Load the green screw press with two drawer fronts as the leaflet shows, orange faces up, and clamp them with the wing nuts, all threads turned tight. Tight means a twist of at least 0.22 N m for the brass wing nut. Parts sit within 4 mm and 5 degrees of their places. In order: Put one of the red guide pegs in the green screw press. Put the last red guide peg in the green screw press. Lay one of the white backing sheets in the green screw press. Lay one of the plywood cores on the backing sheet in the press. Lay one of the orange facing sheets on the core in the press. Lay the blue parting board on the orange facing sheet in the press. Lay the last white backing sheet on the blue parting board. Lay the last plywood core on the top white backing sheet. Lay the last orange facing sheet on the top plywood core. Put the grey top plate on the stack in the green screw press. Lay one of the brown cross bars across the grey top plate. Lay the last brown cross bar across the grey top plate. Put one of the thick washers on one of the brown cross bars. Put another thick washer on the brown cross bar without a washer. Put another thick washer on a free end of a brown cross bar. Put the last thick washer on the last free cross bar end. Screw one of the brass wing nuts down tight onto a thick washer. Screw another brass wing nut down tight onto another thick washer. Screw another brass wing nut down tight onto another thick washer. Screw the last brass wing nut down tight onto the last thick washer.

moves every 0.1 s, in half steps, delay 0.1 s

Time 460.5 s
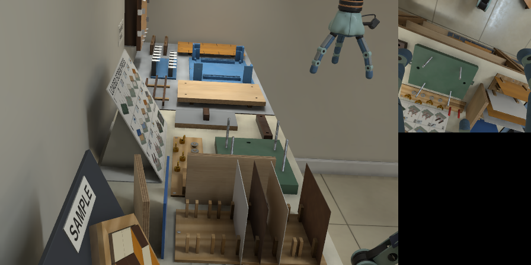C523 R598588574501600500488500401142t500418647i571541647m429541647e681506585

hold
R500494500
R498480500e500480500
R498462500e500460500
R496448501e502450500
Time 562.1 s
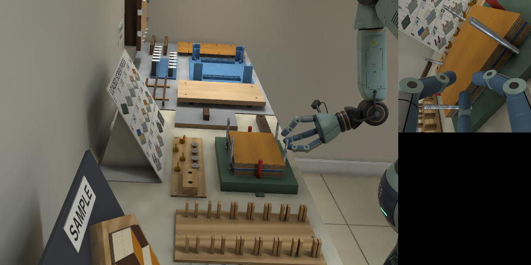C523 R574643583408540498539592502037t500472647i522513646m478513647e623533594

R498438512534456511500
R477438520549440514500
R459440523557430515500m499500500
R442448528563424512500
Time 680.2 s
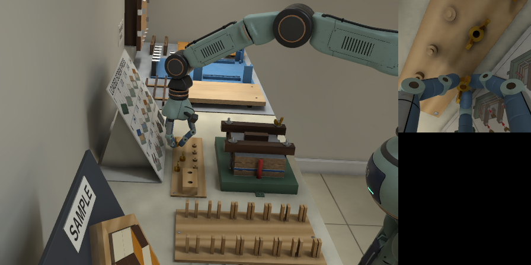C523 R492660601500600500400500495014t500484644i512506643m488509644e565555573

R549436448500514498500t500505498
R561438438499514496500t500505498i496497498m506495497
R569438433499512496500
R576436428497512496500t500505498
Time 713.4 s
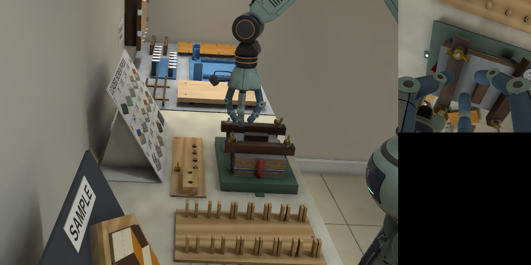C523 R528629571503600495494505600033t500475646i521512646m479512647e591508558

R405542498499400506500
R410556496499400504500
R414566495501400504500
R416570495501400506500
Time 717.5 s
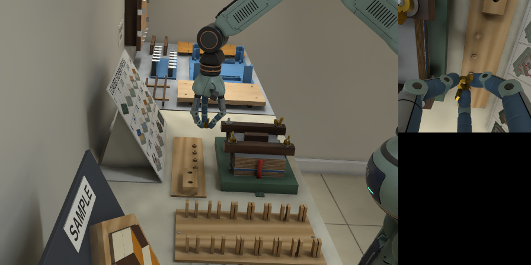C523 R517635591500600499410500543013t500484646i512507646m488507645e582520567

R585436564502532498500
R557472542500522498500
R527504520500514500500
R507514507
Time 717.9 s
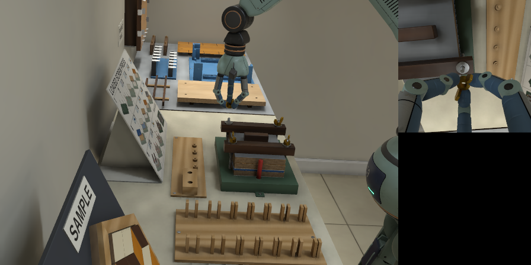C523 R530628600500600500419500558013t500484646i512507646m487507645e591512570

hold
R502500500
Rt500509495i495493496
R500502500500500498500
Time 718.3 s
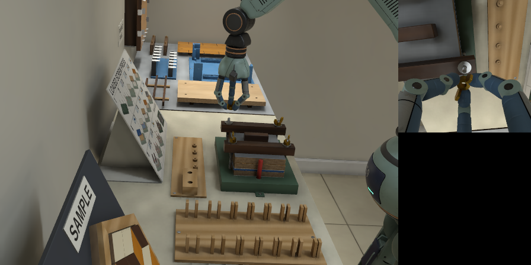C523 R530629600500600500419500559013t500484646i512507646m487507645e591512570

R498512500499500496500
R498524500499500494500
R498530500499500494500t500509496i496494497m505493497
R498526500499500494500
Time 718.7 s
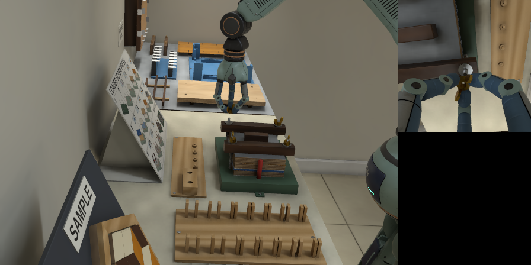C523 R530634600504600499419504559013t500484646i512506645m487506645e588515571

R500516500
hold
hold
hold
R500502500
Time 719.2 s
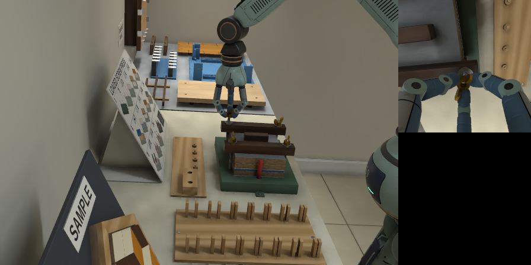C523 R530635600505600499419505559013t500484646i512506645m487506646e586517572

R500506500
R500508500
R500508500
R500510500
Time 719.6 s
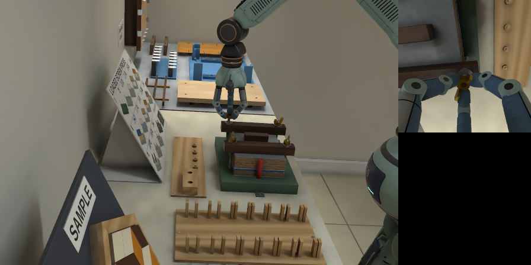C523 R530636600505600499419505559013t500484646i512506645m487506646e586517572

R500500500i497494498m504494497
hold
hold
hold
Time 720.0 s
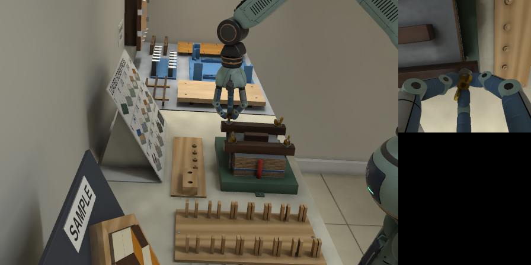C523 R530636600505600499419505559014t500483646i512506645m487506646e586517572

hold
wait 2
R498502500
R496504501
R498508500
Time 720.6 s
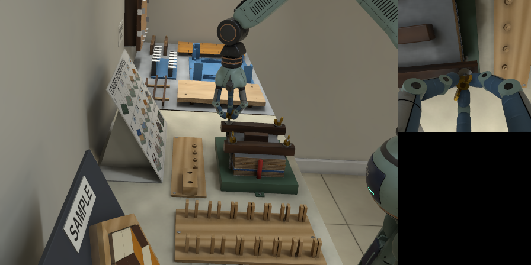C523 R530637601505600499419505559014t500483646i512506646m487506646e586518572

R500510500
R500510500
R500510500
hold
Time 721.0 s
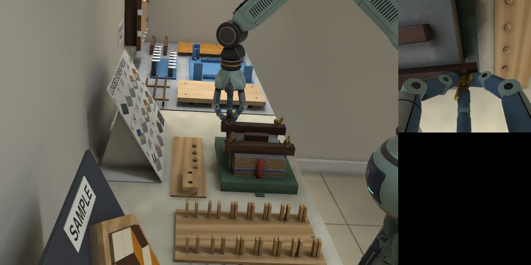C523 R529639601505600499419505559013t500483646i512506646m487506646e585519572

R500500500
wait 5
R500500500i497495498
R498498502500500502500t500504498i499497499m502497499
R494496503501500504500t500499500i501500500m499500500
R493494505501500506500t500498500i502501500m498501500
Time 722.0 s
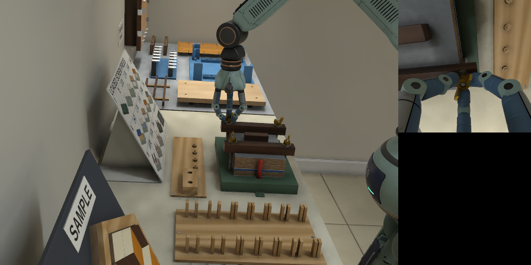C523 R529638601504600499419504559015t500481647i513506646m487506646e585518573

R491492507501500506500t500497500i504503500m496503500
R489494506501500506500t500489499i512508500m488508500
R479496497t500486499i514509501m486509501
R470496488t500487498i512508501
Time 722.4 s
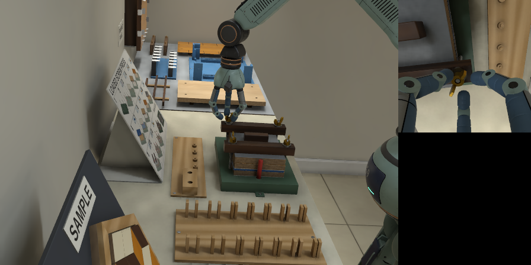C523 R526637601500600500419501559037t500470647i522511646m478511646e585518572

R465500493t500494500m493505501
R467502507t500501500
R473502522t500504500
R483500533500498502500t500505500
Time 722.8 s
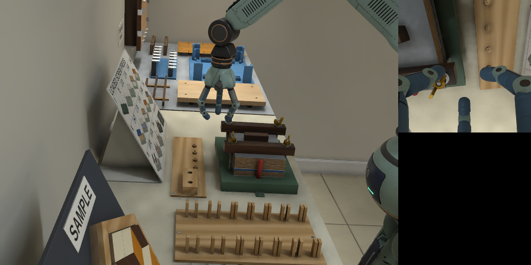C523 R520637602501600499419501559052t500463647i528516647m472516647e582522573

R497500533500488502500t500506500
R508500529502474500500
R523502521502466500500
R532502509500466500500
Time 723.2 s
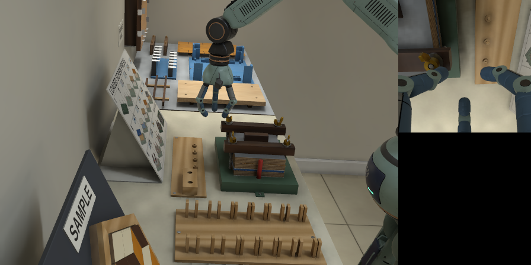C523 R520637608500600500411500546048t500470647i528516647m471516647e583523576

R535502491500466500500t500499500
R532500473500466500500t500497500
R520500460500468500500t500496500
R507500452500466500500t500495501
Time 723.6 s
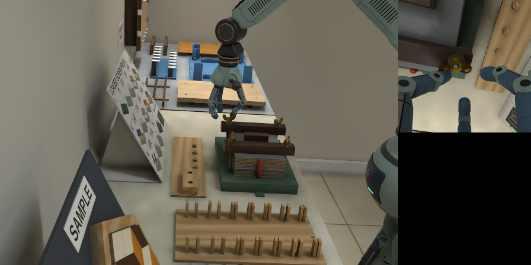C523 R527637602500600500402500519048t500470646i528516647m471516647e586518573

R491502455500468498500t500495501
R478500459500468498500
R467500473500468500500
R461500486500468500500
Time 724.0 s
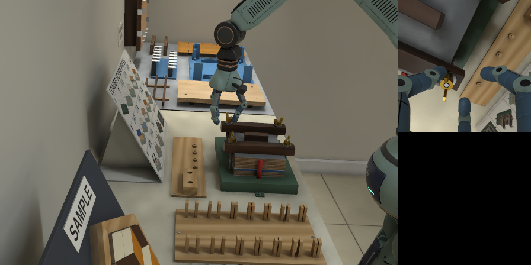C523 R523637595501600500400501498052t500463647i528516647m471516647e584519569

R466502503500468500500t500503499
R474502516500468500500
R488500526500468502500t500505499
R503500532500468502500t500504500
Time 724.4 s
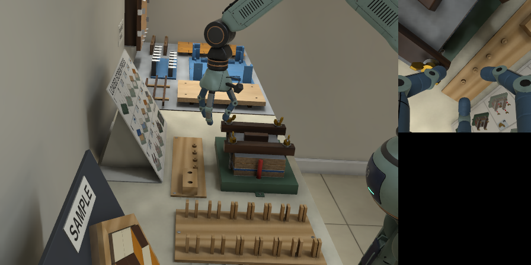C523 R518637598500600500404500471050t500467646i528516647m471516647e581522570

R520500527500468500500t500503500
R533502519500466500500
R541502502500466500500
R545502487500468500500t500496501
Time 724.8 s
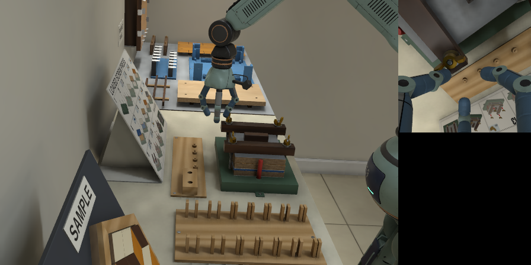C523 R524638600500600500414500448047t500471646i528516647m471516647e584520572

R538500472500468500500t500495501
R526500462500468500500t500495501
R509500456500468500500
R495500456500468498500t500499500
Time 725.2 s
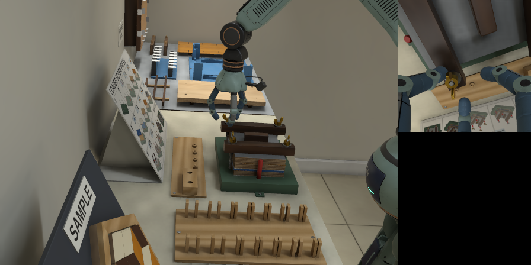C523 R529638592500600500430500429052t500464647i528516647m471516647e587515568

R481500467500470498500
R472500478500468500500t500503499
R471500496500468500500t500504499
R473500510500468500500t500506499
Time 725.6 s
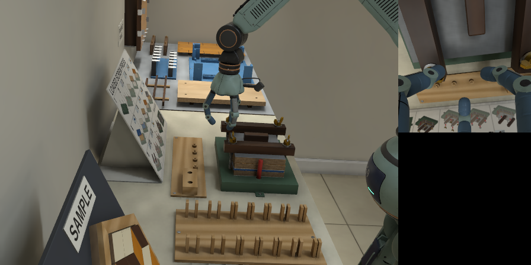C523 R524638589501600500446500416052t500464647i528516647m471516647e584517566

R484502525500468500500
R495500535500466502500
R514500536500466502500
R529502532500468500500
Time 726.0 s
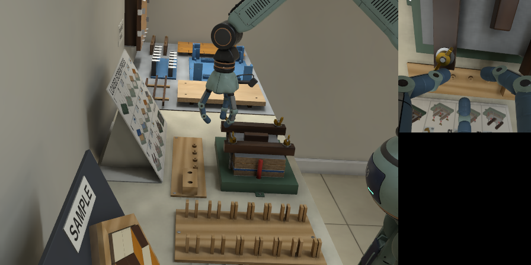C523 R523638594500600500468500405047t500471646i528516647m471516647e584518569

R541502518500468500500t500496501
R547502505500468500500t500495501
R545500489500468500500
R539500476500468498500t500497501
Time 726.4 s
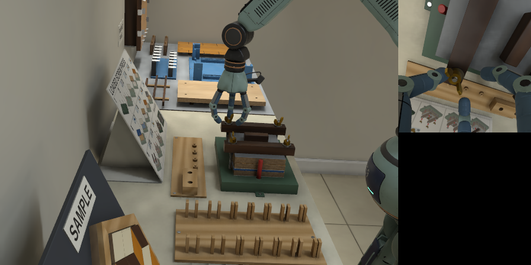C523 R532638596500600500492500400050t500466647i528516647m471516647e588514570

R525500466500468498500
R510500462500468500500t500501500
R493500467500468500500t500503499
R480500477500470500500t500505499
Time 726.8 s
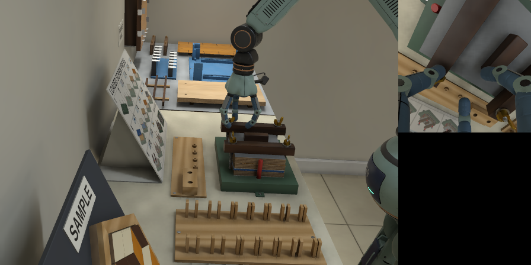C523 R535638589500600500517500401053t500462648i528516647m471516647e589512566

R472500492500468500500t500506499
R471502507500468500500
R475502524500466500500
R487500536500468500500
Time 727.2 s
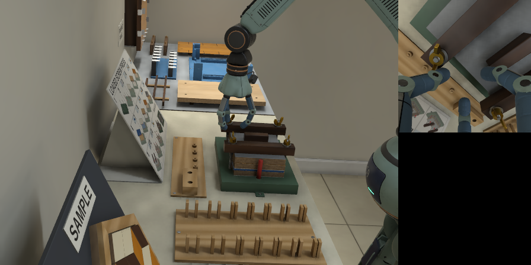C523 R530638589500600500540500408047t500470646i528516647m471516647e587514566

R502500542500468500500t500497500
R516502540500468500500t500496500
R531502534500468500500t500495501
R538500523500476500500t500495501
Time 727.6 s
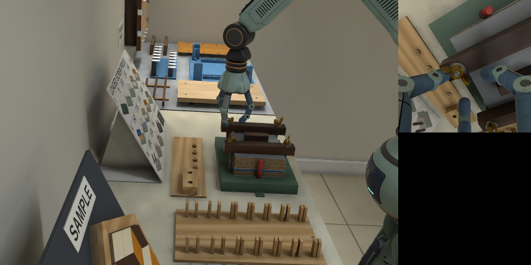C523 R533638597500600500561500421049t500468646i528516647m471516647e588514570

R528500500500522500500
R513500480500572500500
R495500470500600500500t500501500
R483502468500612500500t500503500
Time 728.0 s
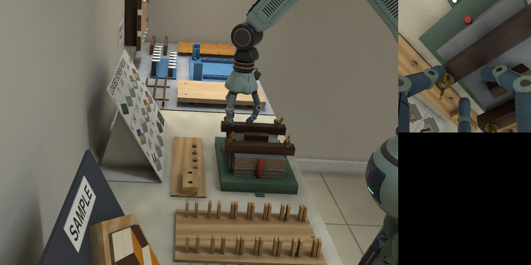C523 R536638595500600500524500403053t500463647i528516647m471516647e590512569

R473502472498618500500t500504499
R466500479498620500500t500505499
R460500490498616500500t500506499
R458500500498618500500t500506499
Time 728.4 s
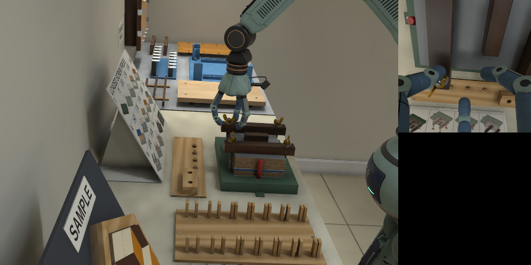C523 R528638591500600500433500426052t500463647i528516647m471516647e586515567

R459500512500616500500t500507499
R461500522500618500500t500508498
R466500529500616502500t500509498
R472500539500616502500t500510498
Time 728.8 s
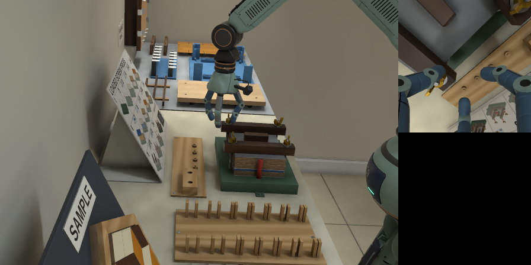C523 R521638596501600500400501505053t500463647i528516647m471516647e582520569

R483500545500616502500t500511498
R493500548501616504500t500512497
R503500548501616504500
R511500545500608502500t500513497
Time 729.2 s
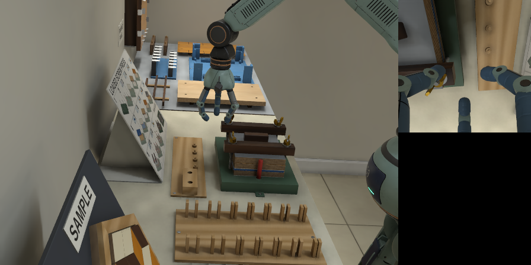C523 R521638603501600499430501572053t500462647i528516647m471516647e582523574

R516500538500596502500t500514496
R519500532502578502500t500515496
R513500522502546500500t500516496
Rt500517496
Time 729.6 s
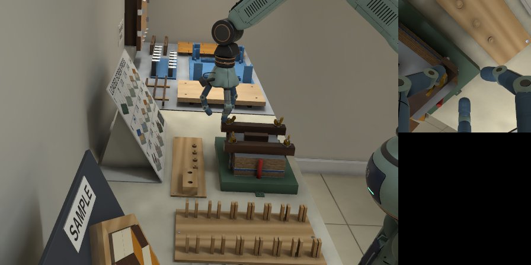C523 R524638608501600499480501598053t500463647i528516647m471516647e584522576

Rt500517495
Rt500518495
hold
Rt500518495
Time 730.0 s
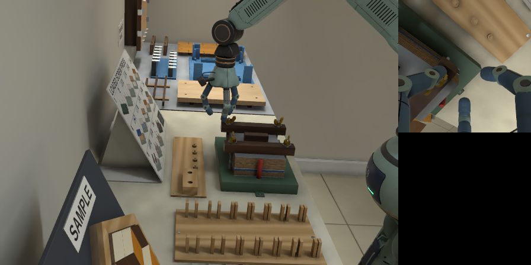C523 R524638608501600499481501598051t500465647i528516647m471516647e584522576

hold
Rt500518494
hold
hold
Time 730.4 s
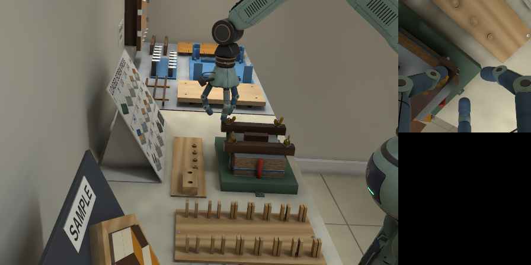C523 R524639608501600499481501598050t500466647i528516647m471516647e584522576

Rt500517494
R504498514502502502500
R513498516500532502500
R525498520500566500500
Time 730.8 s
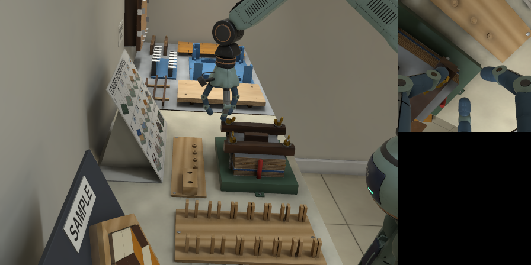C523 R525639608500600499491501600050t500467646i528516647m471516647e584521576

R531498519500580500500t500517495
R533498515502578500500
R524498511502550500500
R514498510500516500500
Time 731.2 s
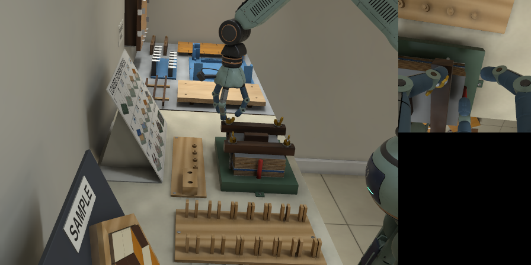C523 R529638609500600500542500591051t500466647i528516647m471516647e586519577

R510500511500502500500
R510500511
Rt500519494
R510500511500500498500
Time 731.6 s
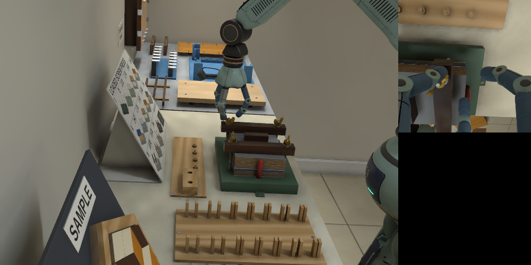C523 R529638609500600500543500590051t500466647i528516647m471516647e587519577

R516500510500518498500t500520493
R524500509500536500500
R522500509502528500500
R516500510502510500500
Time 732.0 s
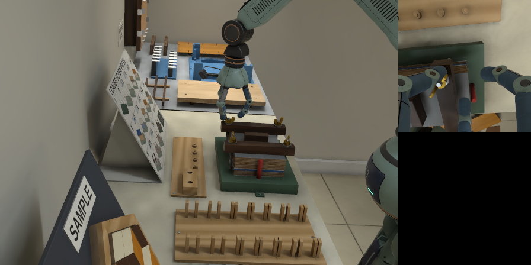C523 R531638609500600500560500580052t500464647i528516647m471516647e587518577

Rt500523492
hold
R512498510500498498500t500518493i505503500m495503500
R504494497t500508496i513508500m487508500
R496486484t500505496
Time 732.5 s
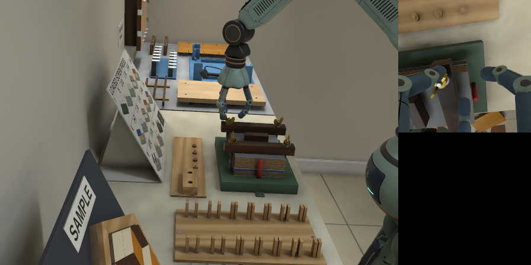C523 R531638608500600500560500580057t500465646i532519647m467519647e587518576

R498462486t500502497
R506440497t500497499
R533434515500498500500t500488502
R563434531498496498500t500486503
